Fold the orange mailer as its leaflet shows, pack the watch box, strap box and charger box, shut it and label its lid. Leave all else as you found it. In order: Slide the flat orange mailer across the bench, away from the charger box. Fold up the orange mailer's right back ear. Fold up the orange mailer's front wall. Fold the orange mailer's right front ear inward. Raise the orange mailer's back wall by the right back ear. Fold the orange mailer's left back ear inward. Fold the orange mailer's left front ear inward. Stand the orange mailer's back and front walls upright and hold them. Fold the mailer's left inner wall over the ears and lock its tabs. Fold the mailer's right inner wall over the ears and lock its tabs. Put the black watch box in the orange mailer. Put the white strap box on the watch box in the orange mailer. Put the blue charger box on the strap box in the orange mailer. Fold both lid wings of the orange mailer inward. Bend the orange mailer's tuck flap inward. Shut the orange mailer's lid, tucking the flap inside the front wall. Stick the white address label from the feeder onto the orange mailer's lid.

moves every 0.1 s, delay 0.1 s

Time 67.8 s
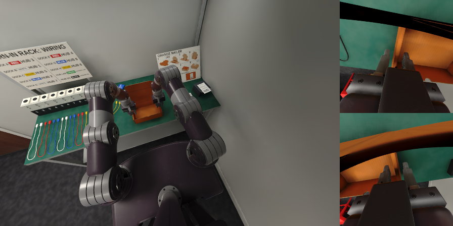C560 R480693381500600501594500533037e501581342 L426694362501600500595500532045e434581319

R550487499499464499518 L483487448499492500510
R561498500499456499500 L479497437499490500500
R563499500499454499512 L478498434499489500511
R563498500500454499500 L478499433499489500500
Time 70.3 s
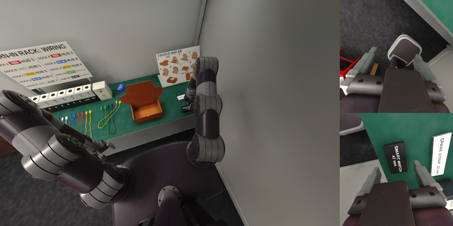C560 R539703384500600500470500595084e539585353 L401689284500600499573500568094e399561286

R501520499
R501513499
R500508499500500500460
R500503499500500500460
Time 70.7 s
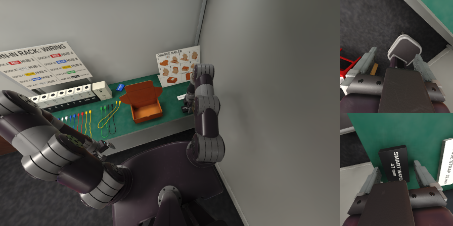C560 R539712384500600500470500595082e539591354 L401689284500600499573500568094e399561286

R500500499500500500460
R500500499500500500490
R500497499501500500490
R500481499501500500490
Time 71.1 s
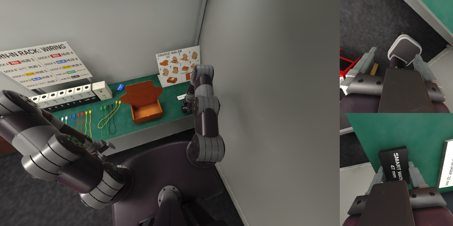C560 R539712384500600500470500595056e539590354 L401689284500600499573500568094e399561286

R499461499
R491447497
R480444495
R461460491
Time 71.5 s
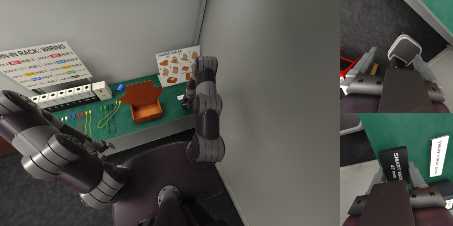C560 R535692383500600502470499595056e536573348 L401689284500600499573500568094e399562286

R443480488
R434494487499499501500
R432499487
R432500486
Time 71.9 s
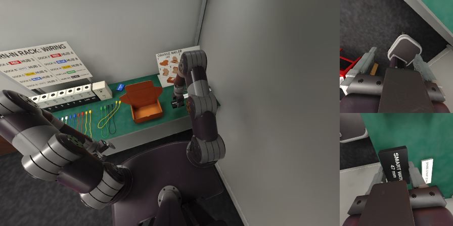C560 R510688378501600501469500595056e519569344 L401689284500600499573500568094e400561286

R432499486
R432499486500499501500
R433499486
R433500486
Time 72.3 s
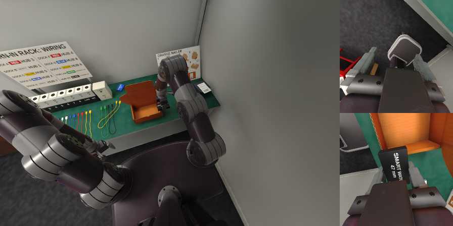C560 R481688372501600501469500595056e501573338 L401689284500600499573500568094e400561286

R434500487
R443500488
R456499490
R476499494500499502500
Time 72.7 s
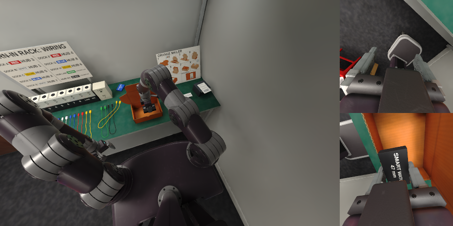C560 R457688367501600501468500595056e488579332 L401689284500600499573500568094e400561286

hold
R500499499
hold
hold
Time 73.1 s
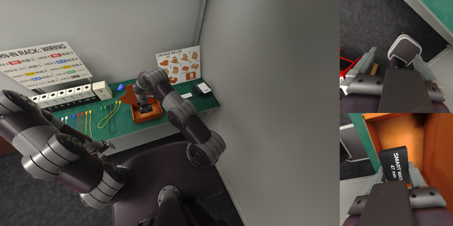C560 R455688367500600500468499595056e487579332 L401689284500600499573500568094e400561286

hold
R501499500
R502499501
hold
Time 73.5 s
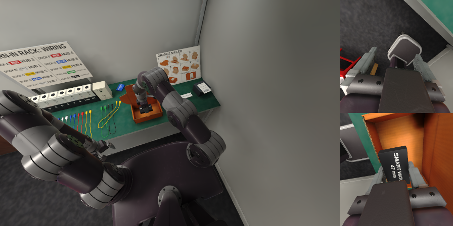C560 R455688367500600500468500595056e488579332 L401689284500600499573500568094e400561286

hold
hold
R500516507
R499533514499500499500
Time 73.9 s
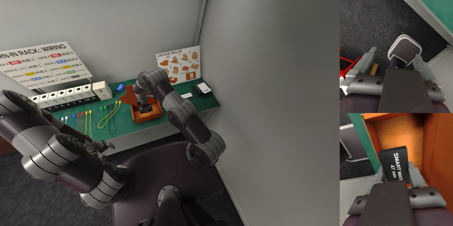C560 R455691369500600500468500595056e487582333 L401689285500600499573500568094e400561286

R499541516
R499541513
R500531506
R501520501
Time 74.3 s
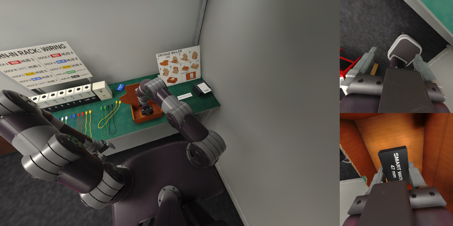C560 R454707373501600499468501595056e486600337 L401689284500600499573500568094e400561285

R501511499
R501507499
R501503500
R502501500500500500520
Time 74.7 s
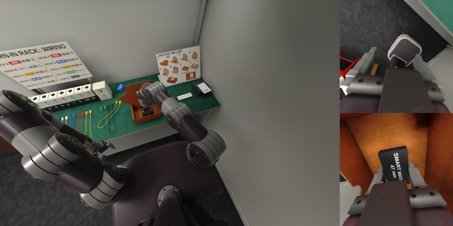C560 R454711374501600500468501595056e486604337 L401689284500600499573500568094e400561286

hold
R501499499
hold
R501497499
R501483499
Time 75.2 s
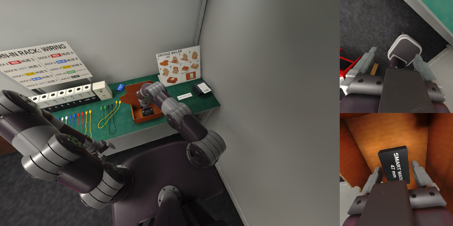C560 R454711374501600499468501595076e486603337 L401689284500600499573500568094e400561286

R502466498
R504451493
R511447486
R530461483500500500500
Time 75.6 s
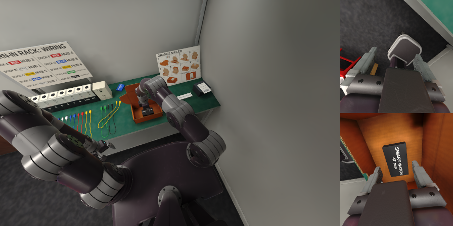C560 R455696372500600500468500595076e488585334 L401689284500600499573500568094e400562286

R550478484
R561492487 L502499500
R564497489
R564500490
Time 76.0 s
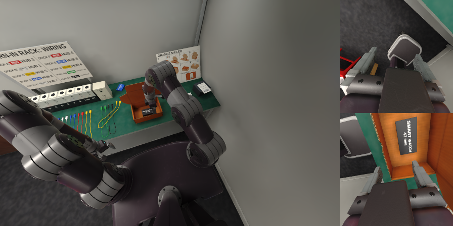C560 R475688366500600500468499595076e499571335 L401689285500600499573500568094e400562286

R564500490
R564500490
R564500490
R564500490
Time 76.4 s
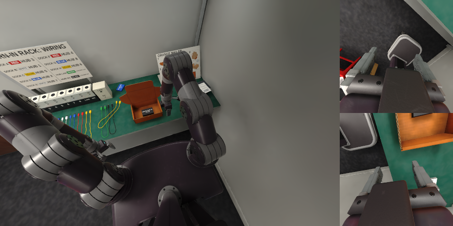C560 R502688363500600500468500595076e515565339 L401689284500600499573500568094e399562286

R563500490
R553500491
R539500494
R522500496
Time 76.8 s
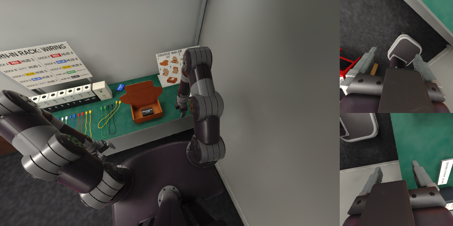C560 R525688359499600500468500595076e529563340 L401689284500600499573500568094e399562286

hold
R502499499
hold
B500500499
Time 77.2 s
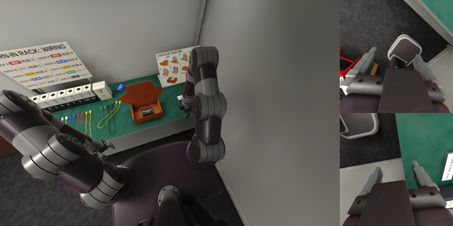C560 R529688359500600500468500595076e531563341 L401689285500600499573500568094e399562286

B500502495
B500506486
B500511476
B501515465
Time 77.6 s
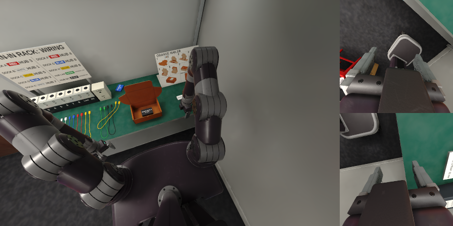C560 R528689359500600500468500595076e531563340 L401689284500600499573500568094e398562287

B501519456
B501523448
B501526440
B502528433
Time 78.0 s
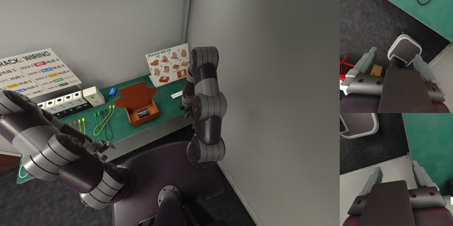C560 R529689359500600500468500595076e532563339 L401689285500600499573500568094e399562288

B502531428
B502533423
B503534421
B503535418
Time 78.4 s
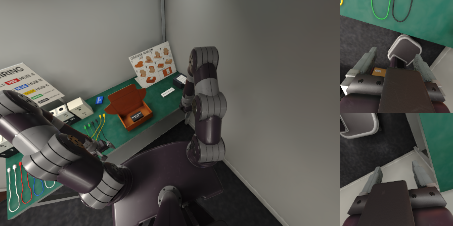C560 R529688359500600500468500595076e532563339 L401689285500600499573500568094e399562289

B503535419
B503534419
B502533423
B502531427
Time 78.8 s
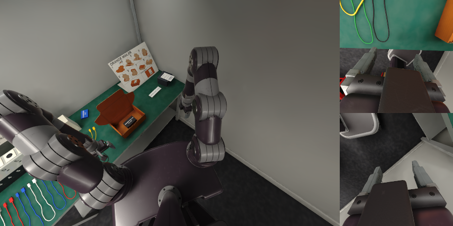C560 R529688359500600500468500595076e532563339 L401689285500600499573500568094e399562289

B502529432
B502527438
B501524445
B501520453
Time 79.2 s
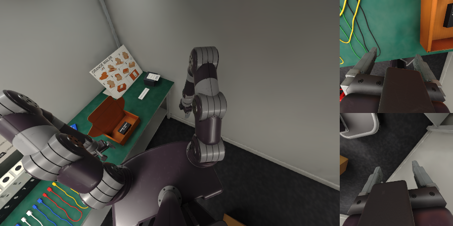C560 R529688359500600500468500595076e532563340 L401689285500600499573500568094e399562288

B501516463
B500512472
B500507483
hold
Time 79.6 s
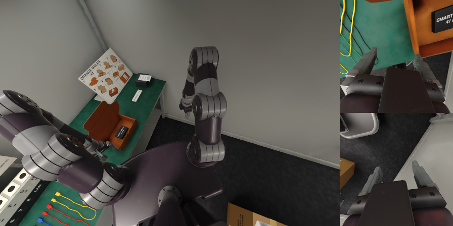C560 R529688359500600500468500595076e532563340 L401689285500600499573500568094e400562286

hold
hold
L482494481 B500500500
L462489463
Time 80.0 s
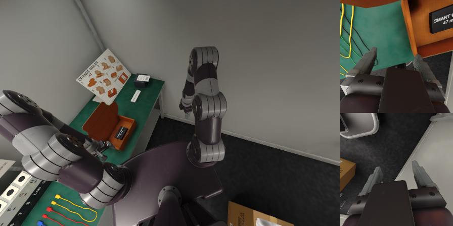C560 R529689359500600500468500595076e531563340 L400689284500600499574500568094e397561282

L452486459
L450484467500500501500
L447480485500501501500
L446478502
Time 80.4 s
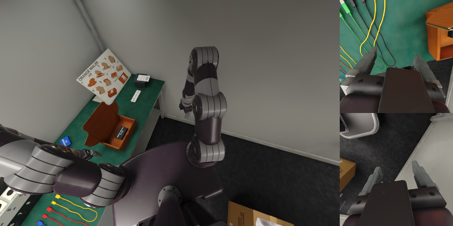C560 R529688359500600500468500595076e531563341 L380683270500600500574500568094e392556265

L444477513
L444479521500500501500
L445485528503500504500
L446490532506500506500
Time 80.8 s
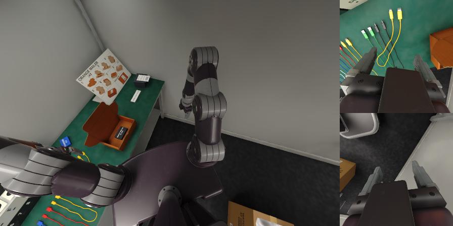C560 R529689359500600500468500595076e531563341 L356674276500600501574500567094e390557265

L448494536508500508500
L448498539509500509500
L449503540510501509500
L450508540510501509500
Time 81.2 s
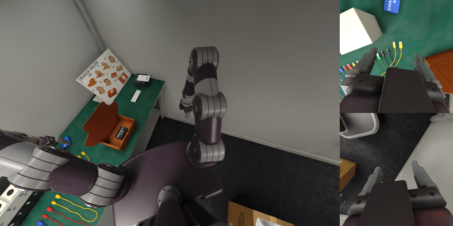C560 R529688359500600500468500595076e531563341 L333673292490599511574500567094e383567269

L455521536507500507500
L461532530
L473533522
L483526514
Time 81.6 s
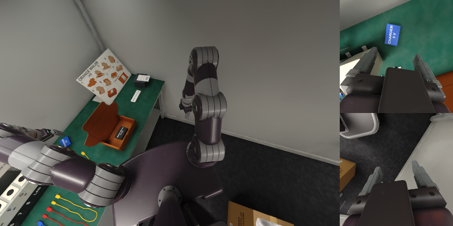C560 R529688359500600500468500595076e531563340 L314683305484597518574500567094e376589275

L492514507
hold
hold
hold
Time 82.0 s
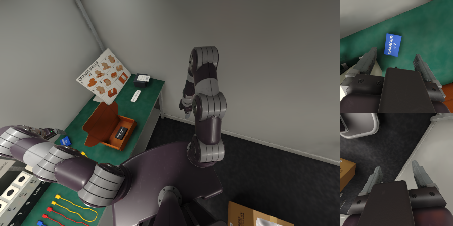C560 R529688359500600500468500595076e531563340 L311688308483597519574500567094e375594275

hold
hold
L501499499
hold
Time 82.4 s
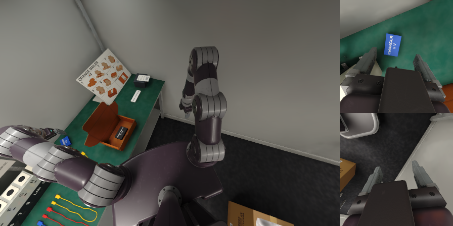C560 R529688359500600500468500595076e531563340 L311689308483597519574500567094e375594275

hold
hold
L498516500
L496533501
L497542500
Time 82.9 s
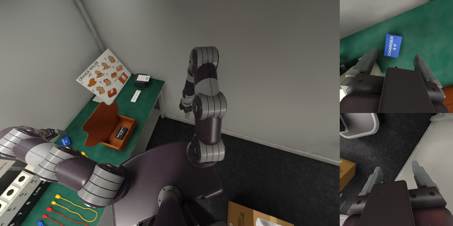C560 R529688359500600500468500595076e531563341 L310696308483597519574500567094e374602276

L498540500
L500531500
L501520499501500501500
L501512499
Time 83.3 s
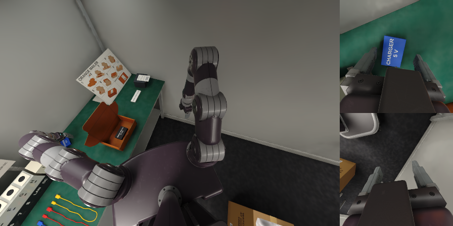C560 R529688359500600500468500595076e531563340 L309710308483597519574500567094e374617275

L501507499500500501460
L501503500500500500460
L501500500500500500460
L502499499500500500460
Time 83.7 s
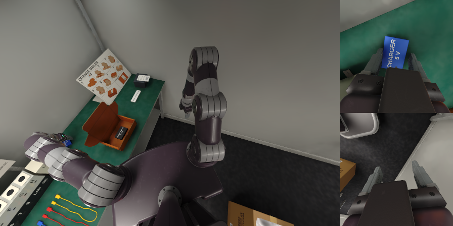C560 R529688359500600500468500595076e531563340 L309712309483597519574500567055e374620275

L502499499500500500490
L502499499500500500490
L502496499500500500490
L502479499
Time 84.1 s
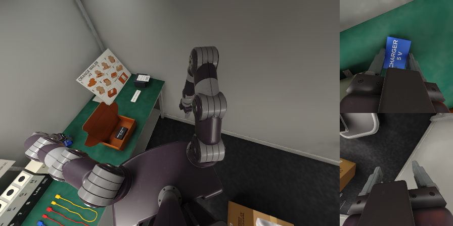C560 R529688359500600500468500595076e531563340 L309712308483597519574500567054e374619275

L501458499
L503440498
L509433495
L520434488
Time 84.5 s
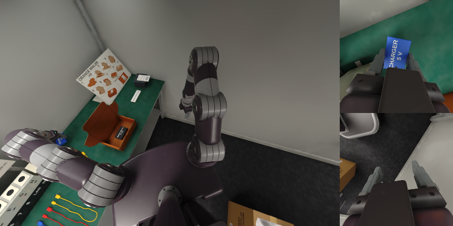C560 R529688359501600500468500595076e531563340 L310690308482596520574500567054e375595275

R502499501 L534442480
R506499512 L546460470497500496500
R511500524500499500497 L554476461494500493500
R513501530 L557490455491500492500
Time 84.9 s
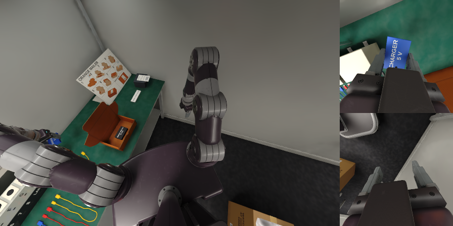C560 R531689364500600499467501594074e533565342 L328672296485598516574500567054e383568270

R513500531 L558498453490500491500
R513499530501499500500 L560503453489500490500
R512499529 L561505457490501491500
R513500530 L562509464494506494500
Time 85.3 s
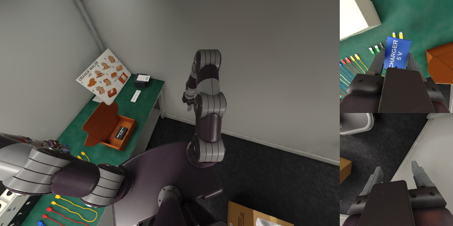C560 R536689377500600499466501594073e537569345 L353673277497600503575500566054e391557264

R513500530501499500497 L564513472497510497500
R513500530e504508504 L567516480499512499500e507493501
R512500530 L567517490499514499500
R512500531 L563515508499516499500e510505524
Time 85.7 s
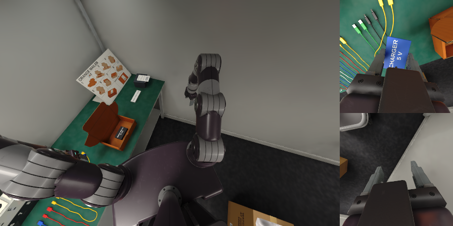C560 R540690391500600500465500594070e540576349 L380681269499600500585500553054e394555264

R512501528500499500500 L559513526500518500500e518508537
R508500518e504512504 L549510535500516500500e523509543
Re501502502 L537506534501513499500
L521503519501508499500
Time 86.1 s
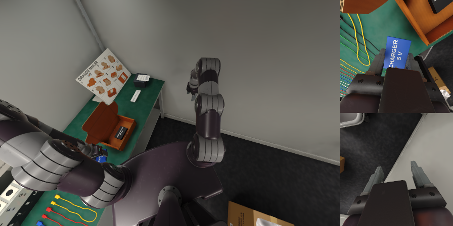C560 R543689399500600499464501593070e541581350 L401684281499600499595501531054e402557280

L506501505
hold
hold
hold
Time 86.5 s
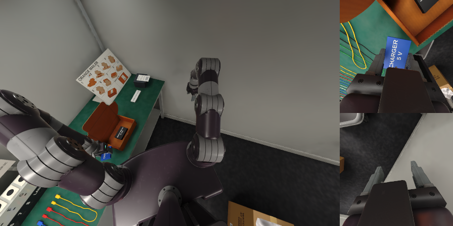C560 R544689399500600500464500593070e542581351 L403685283500600500596500529054e403558283

hold
L500499500
hold
hold
hold
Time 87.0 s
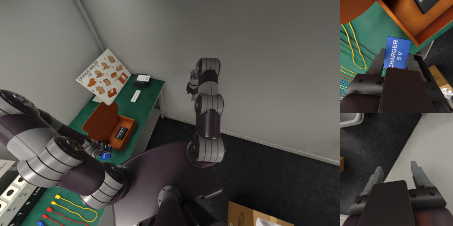C560 R543689399500600500464500593070e541581351 L403685283500600500596500529054e403557283

B500499502
B501497509
B503494519
B504490529
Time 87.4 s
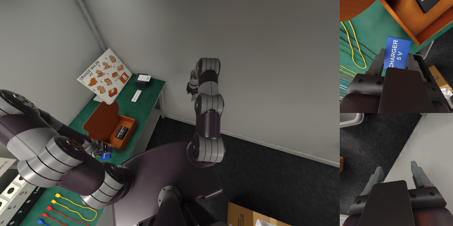C560 R544689399500600500464500593070e542581352 L403685284500600500596500529054e403557283

B505487538
B507484548
B508481556
B509479563
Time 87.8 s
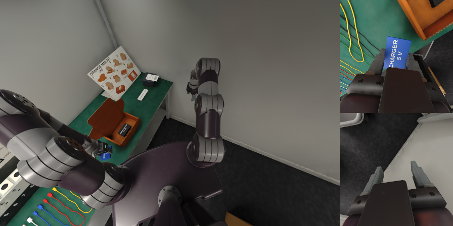C560 R544689399500600500464500593070e542581351 L403685284500600500596500529054e403557283

B510477569
B511475575
B512474578
B512473580
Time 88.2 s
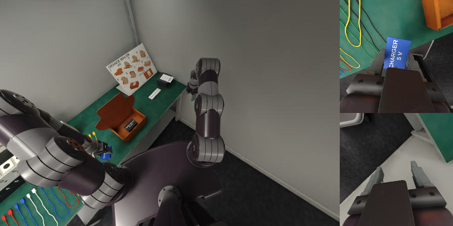C560 R543689399500600500464500593070e541581351 L403685284500600500596500529054e403557283

L500500500 B512473580
B512473581
B512474580
L500499499 B511475576
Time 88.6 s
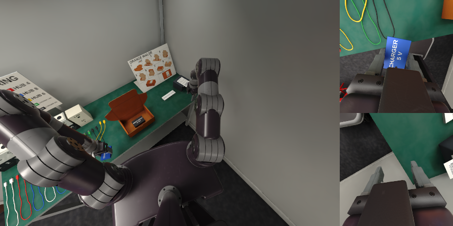C560 R543689399500600500464500593070e541581351 L402685284500600500596500529054e403558283

B511476572
B510478567
B508480560
B507482554
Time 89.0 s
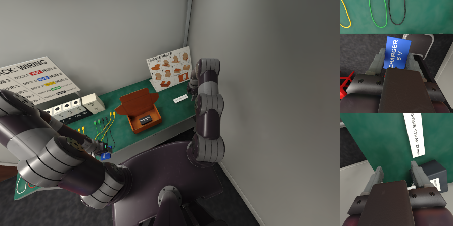C560 R543690398500600500464500593070e541581351 L402685283500600500596500529054e403558282

B506485545
B505488535
B504491525
B502495516
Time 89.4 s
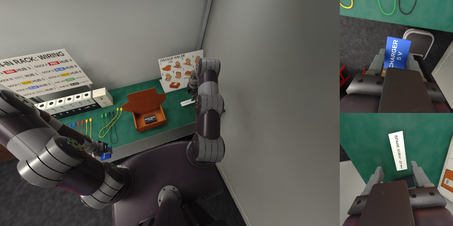C560 R543689399500600500464500593070e541581351 L402685283500600500596500529054e403558283

hold
hold
hold
hold
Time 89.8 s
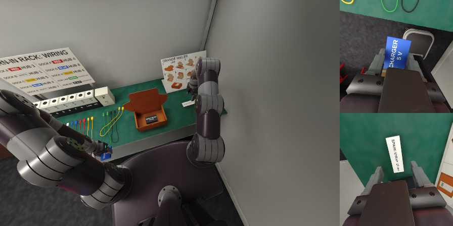C560 R544689399500600500464500593070e542581351 L403685284500600500596500529054e403558283

hold
R504517500500501500500 L500499516500518500500
R508535501 L499499531500537500500
R507543501500501500500 L499500538500544500500
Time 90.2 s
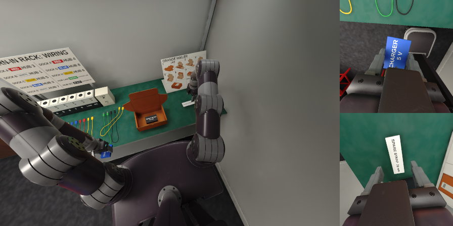C560 R545697399500600500465500594070e543587353 L402685290500600500600500503054e406558287

R504542500 L499500539500544500500
R502531499e501520503 L499499537500544501500e515505514
R501521498 L499499536501544500500e514506512
R501513498 L500499536501544500500
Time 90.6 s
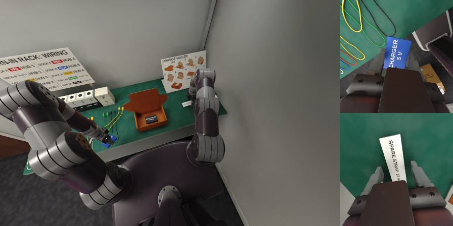C560 R546711399500600499465501594070e543598355 L401685306500600499580500441054e412559293

R500507499501500500460 L499500536501543500500
R500503500501500500460 L498499533500538500500
R500498499500500500460 L499499527500531500500
R500480499500500500460 L499499515501518500500
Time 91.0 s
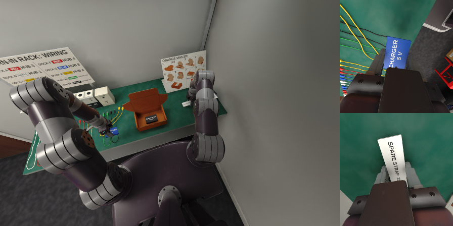C560 R546712399500600500466500594043e543600355 L401685321500600499536499407054e415562299

R499461498500500500490 L500499504501506500500
R495447491500500500490
R490444481500500500490
R480459464
